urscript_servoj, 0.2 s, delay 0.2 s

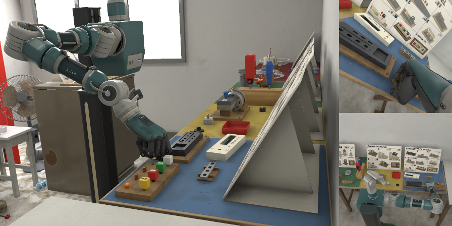R joints 57 101 -84 106 79 -26 15, 413 -485 11, 0 1 -100, 100 -4 0, 1, tips 18 34 106, 19 56 108, 7 44 65, -10 42 57, -22 42 52. Torso joints 631. Camera 824 -1332 383, -38 89 -24, 92 38 -6
servoj([0.9873, 1.7627, -1.4692, 1.8488, 1.3733, -0.4502, 0.2679])
rq_move(251)
set_thumb([0.018, 0.034, 0.106])
set_index([0.019, 0.056, 0.108])
set_middle([0.007, 0.044, 0.065])
set_ring([-0.010, 0.042, 0.057])
set_little([-0.022, 0.042, 0.052])
set_torso([0.631])

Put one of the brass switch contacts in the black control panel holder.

servoj([1.0798, 1.7459, -1.4500, 1.7279, 2.0317, -0.6395, -0.6934])
rq_move(255)
set_thumb([0.018, 0.037, 0.104])
set_index([0.019, 0.052, 0.106])
set_ring([-0.010, 0.043, 0.057])
set_little([-0.021, 0.041, 0.052])
